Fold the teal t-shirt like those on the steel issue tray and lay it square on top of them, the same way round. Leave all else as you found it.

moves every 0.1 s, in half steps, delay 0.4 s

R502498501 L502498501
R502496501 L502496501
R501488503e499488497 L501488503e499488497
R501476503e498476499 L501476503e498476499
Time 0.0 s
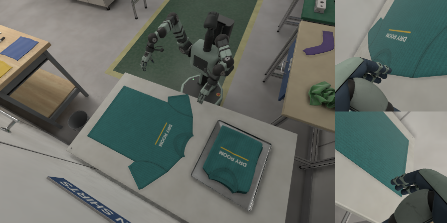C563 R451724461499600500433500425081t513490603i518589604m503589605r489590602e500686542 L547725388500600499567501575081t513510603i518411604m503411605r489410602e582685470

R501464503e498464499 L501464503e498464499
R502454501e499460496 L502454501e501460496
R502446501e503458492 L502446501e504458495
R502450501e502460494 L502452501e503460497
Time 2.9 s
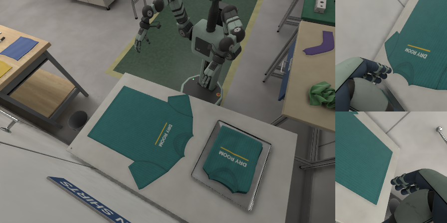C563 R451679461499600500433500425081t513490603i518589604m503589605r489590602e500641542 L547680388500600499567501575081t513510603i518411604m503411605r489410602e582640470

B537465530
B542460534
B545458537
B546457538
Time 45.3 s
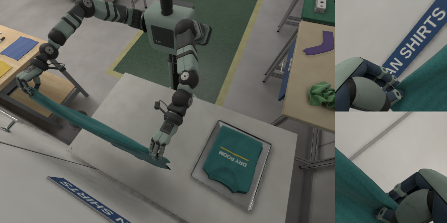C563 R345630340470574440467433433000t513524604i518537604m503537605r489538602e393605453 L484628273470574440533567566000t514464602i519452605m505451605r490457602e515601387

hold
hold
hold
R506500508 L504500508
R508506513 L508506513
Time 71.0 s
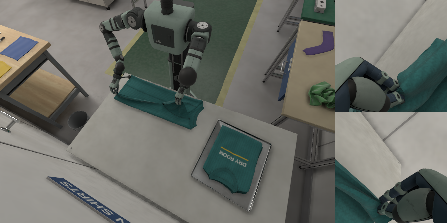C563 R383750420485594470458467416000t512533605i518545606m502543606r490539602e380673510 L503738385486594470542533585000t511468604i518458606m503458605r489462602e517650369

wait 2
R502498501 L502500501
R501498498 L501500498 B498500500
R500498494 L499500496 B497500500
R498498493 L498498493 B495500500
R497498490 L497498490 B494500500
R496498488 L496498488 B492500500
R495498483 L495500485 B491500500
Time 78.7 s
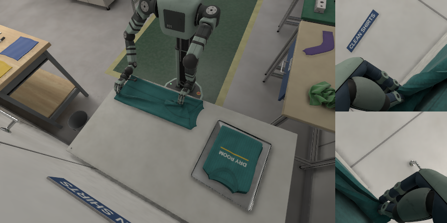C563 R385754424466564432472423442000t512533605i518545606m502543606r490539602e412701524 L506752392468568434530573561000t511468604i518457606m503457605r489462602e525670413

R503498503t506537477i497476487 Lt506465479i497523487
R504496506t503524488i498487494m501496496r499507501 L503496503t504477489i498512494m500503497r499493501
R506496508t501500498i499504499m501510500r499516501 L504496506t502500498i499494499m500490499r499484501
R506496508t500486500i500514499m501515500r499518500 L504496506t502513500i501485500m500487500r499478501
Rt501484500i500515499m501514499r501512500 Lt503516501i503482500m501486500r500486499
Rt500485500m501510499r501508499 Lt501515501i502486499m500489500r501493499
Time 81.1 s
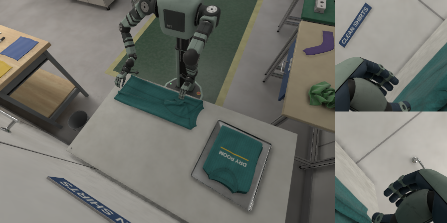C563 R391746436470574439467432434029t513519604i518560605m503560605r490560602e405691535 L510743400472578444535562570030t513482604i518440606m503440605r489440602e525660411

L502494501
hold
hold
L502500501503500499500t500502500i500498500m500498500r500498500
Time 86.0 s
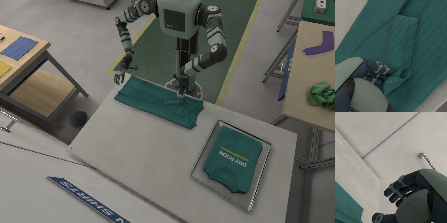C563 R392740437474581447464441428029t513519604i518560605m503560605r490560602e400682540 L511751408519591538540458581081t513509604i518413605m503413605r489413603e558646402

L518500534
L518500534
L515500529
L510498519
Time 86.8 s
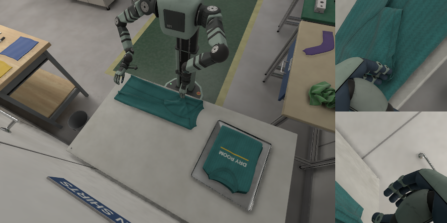C563 R392740437474581447464441428029t513519604i518560605m503560605r490560602e400682540 L517751419519591537540458582081t513509604i518413605m503413605r489413603e559646402

hold
R505494504502498501500t500496500i500504500m500504500r500504500 L501492498499502502500t500493501i500505501m500503500r500502499
R507488505504494499500t500493500i500507500m500507500r500507500 L497480497497506501500t500490501i500508501m500507500r500506499e508492501
R509480505510490497500t500491500i500508500m500509500r500509500 L494462494495510502500t500488500i500511500m500510500r500508500e510478501
R512474508515486495500m500506500r500506500 L491446488492512506500t500489500i500510500m500511500r500510500
R518468510517482493500i500503500 L488434487491516507500t500496500i500509500m500511500r500510500
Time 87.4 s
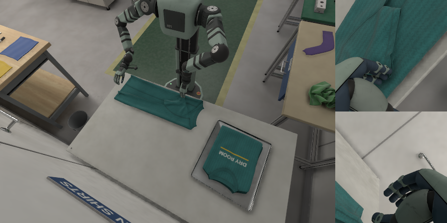C563 R392740437474581447464441428029t513518604i518560605m503560605r490561602e399682540 L517751419519591537540458581081t513509604i518413605m503413605r489413603e560646402

R519462511517480493500 L481426487489518507500t500496500i500503500m500505500r500505500
R526464511517478493500 L474434489491522507500t500496500i500503500m500504500r500505500
R531466513517476495500 L465444490494524506500t500490500m500501500
R538466513515474499500 L456454493495526507500t500499500i500500499m500501500r500501500
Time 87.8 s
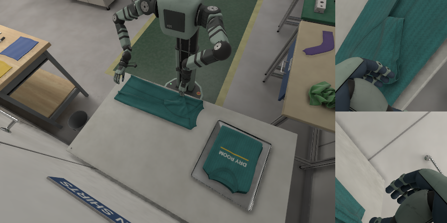C563 R394736439480586452469449420046t513510604i518568605m503569605r490569602e395672542 L515742417519593532548463580057t513495604i518426606m503425605r489423602e563639402

R540468512512474502500 L448462497497526508500t500497500i500501500m500502500r500501500
R544468513509472503500 L446468498497528508500t500503500m500501500
R546468514509472503500 L443470499497528508500i500501500e485494499
R549468513509472503500 L443470499497528508500t500502500
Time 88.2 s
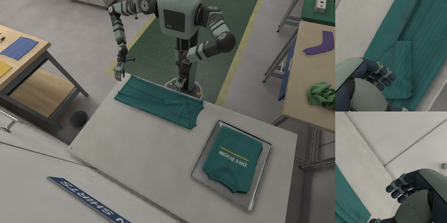C563 R400729441491592461482460410047t513509604i518569605m503569605r490570602e393661545 L508728414518596523562471573047t513489605i518430606m503429605r489429602e563630404

R549470513509472503500 L443470499497528509500
R549468513509472503500 L443470499497528509500
R549468513509472503500 L443470499499528508500
R547470512509472503500 L443470499497528508500
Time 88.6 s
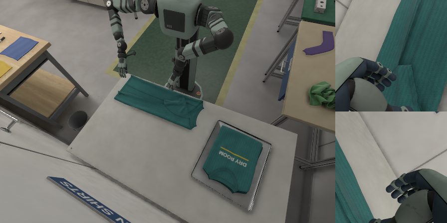C563 R410722444496594467502467406047t513509604i518569605m503569605r490570602e392655547 L495721413517597517578476558047t513490605i518431605m503430605r489430602e559627404

R547470512509472503500 L443470499497528509500
R549468513509472503500 L445470500497528509500
R549468513509472503500 L446470498497528508500
R549468511509472503500 L444470497497528508500
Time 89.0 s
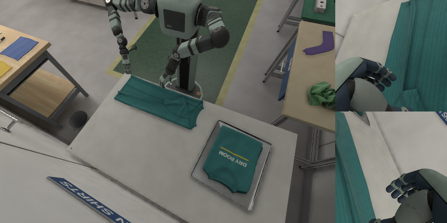C563 R420715447500596473523474406047t513509604i518569605m503569605r490570602e392652546 L482715413515598512590481540048t513491605i518431605m503430605r489430602e553625405

R549468511509472503500 L443470499499528508500
R549468513509472503500 L445470500499526508500
R549470513511472504500e491504454 L446470498497526509500e466504505
R549470513509472503500e491500448 L446470498497528509500e464506506
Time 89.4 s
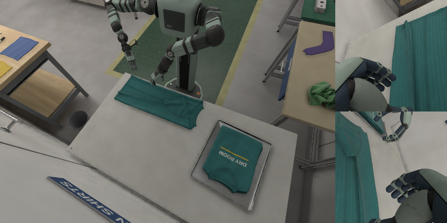C563 R429710449502598479541480411047t513509604i518569605m503569605r490570602e391653544 L471709412512599508596487523048t513491605i518431605m503430605r489430602e549623406

R551468512509472503500e492498444 L445470500497528508500e461504510
R549468513509472503500 L443470499497528508500
R549470513509472503500 L446470498497528508500
R545474511509476503500 L451472500497526508500
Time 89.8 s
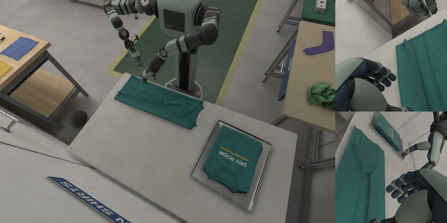C563 R439703452503599487559488421047t513509604i518569605m503569605r490570602e390655536 L458703412507600504600493503048t513491605i518431605m503430605r489430602e542623407

R539476509509480503500 L458476500497520508500
R527482507506486502500e501484462 L473484499498514506500
R518488504502490501500e500484481 L485490499499510504500
R511494504 L495494502
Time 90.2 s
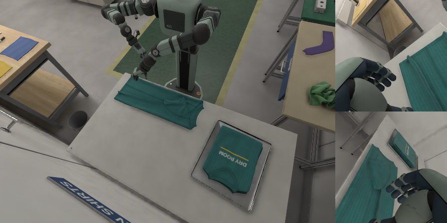C563 R449697454502600494575494434047t513509604i518569605m503569605r490570602e388654524 L445697411503600502598498481048t513491605i518431605m503430605r489430602e533623410

hold
hold
hold
hold
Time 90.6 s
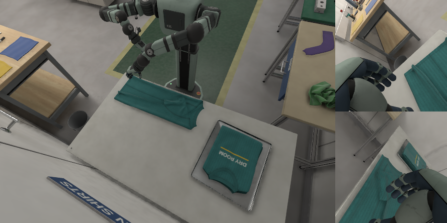C563 R454693456501600499583499444047t513509604i518569605m503569605r490570602e388651516 L437693411499600500595501469048t513491605i518431605m503430605r489430602e527623412

hold
R504498499 L504498499
hold
L504498499
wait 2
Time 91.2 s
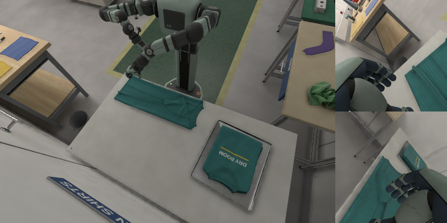C563 R455693456501600499583498444047t513509604i518569605m503569605r490570602e388651516 L437693411499600500595501469048t513491605i518431605m503430605r489430602e527623412

hold
B501497500
B504489500
L501500503 B507477500
B511466499
R490502505 B514456499
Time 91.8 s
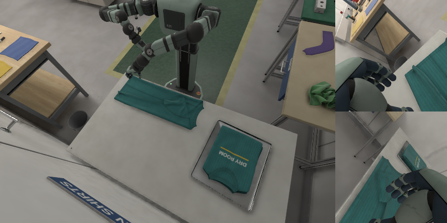C563 R455693456501600499583498444047t513509604i518569605m503569605r490570602e388651515 L437693411499600500595501469048t513491605i518431605m503430605r489430602e527623412

B516450499
B517447500
B518447499
B517450499
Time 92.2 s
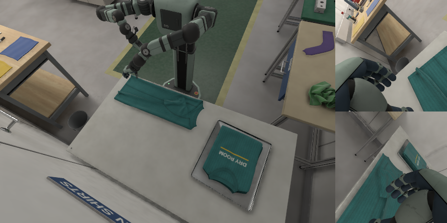C563 R444693457501600499583499444047t513509604i518569605m503569605r490570602e374651518 L426693412498600500595502469048t513491605i518431605m503430605r489430602e511623415

B514456499
B511464500
B508474500
B505486500
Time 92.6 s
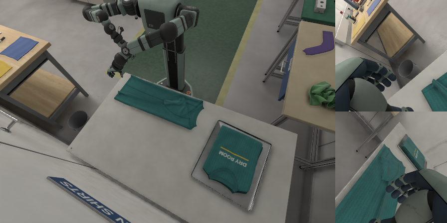C563 R419693461501600499583498444047t513509604i518569605m503569605r490570602e350651521 L400693416499600500595501469048t513491605i518431605m503430605r489430602e488623418

hold
hold
hold
hold
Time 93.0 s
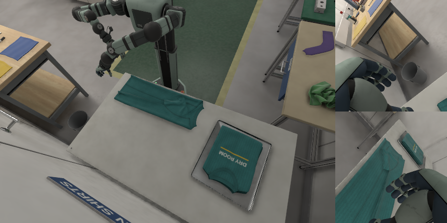C563 R404693464501600499582498443047t513509604i518569605m503569605r490570602e338651523 L385693419499600500595501468048t513491605i518431605m503430605r489430602e476623419

hold
hold
hold
hold
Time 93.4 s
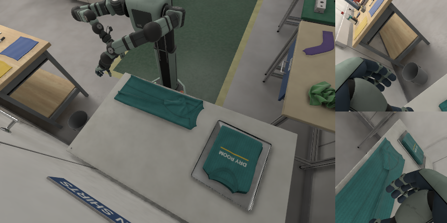C563 R405693463501600499583499444047t513509604i518569605m503569605r490570602e338651523 L387693418498600500595502469048t513491605i518431605m503430605r489430602e476623419

hold
R504502501 L504500501
R501510503e500512500 L501510503e496514501
R501522503e500524500 L501522503e496526501
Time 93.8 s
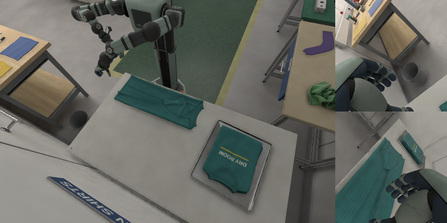C563 R404693464501600499582498443047t513509604i518569605m503569605r490570602e338651523 L385693419499600500595501468048t513491605i518431605m503430605r489430602e475623420

R502532501e501534498 L501534503e497536501
R503542499e501542498 L504542501e497544501
R504550499e500548500 L504550499e496550499
R504546501e500546500 L504546499e496548499
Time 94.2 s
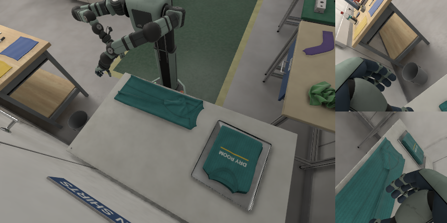C563 R404695464501600499582498443047t513509604i518569605m503569605r490570602e338654524 L386695419499600500595501469048t513491605i518431605m503430605r489430602e475625420

R503540503e500542500 L504540501e496544501
R501538503e500542500 L503536503e497542501
R504538501e501542498 L503538503e497544501
R504540501e501544498 L502540501e497546501
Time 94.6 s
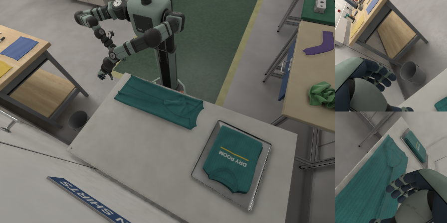C563 R404704463501600499582498443047t513509604i518569605m503569605r490570602e338661524 L386703419499600500595501469048t513491605i518431605m503430605r489430602e475633419

R504544501e501546498 L502544501e496548501
R502540501e501544498 L504540501e497544501
R502542501e501544498 L504542501e498546499
R504540501e501542498 L504540501e498544499
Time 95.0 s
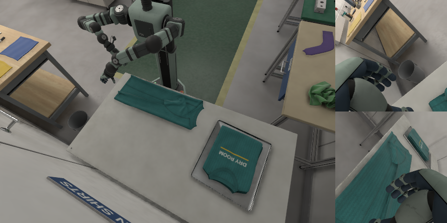C563 R404714464501600499582498443047t513509604i518569605m503569605r490570602e338672524 L386714419499600500595501469048t513491605i518431605m503430605r489430602e475644419

R504538501e501540498 L504538501e497542501
R502540501e501542498 L504538501e497544501
R502542501e501544498 L502540501e497546501
R502540501e501544498 L502540501e496546501
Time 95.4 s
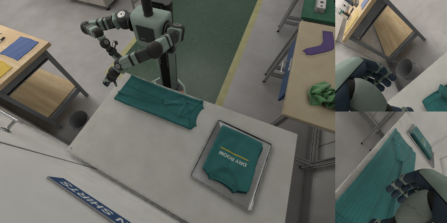C563 R404724464501600499582498443047t513509604i518569605m503569605r490570602e338682524 L386724419499600500595501469048t513491605i518431605m503430605r489430602e475654419

R504534501e501540498 L502536501e497542501
R504526501e499534496 L504526501e499536502
R504514501e501524498 L504514501
Re501510498
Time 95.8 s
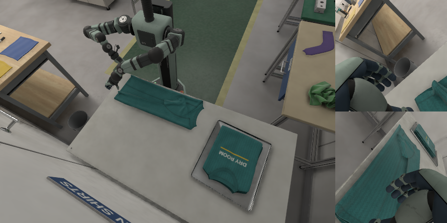C563 R404732464501600499582498443047t513509604i518569605m503569605r490570602e338689524 L386731419499600500595501469048t513491605i518431605m503430605r489430602e475661419

hold
hold
R502502501
hold
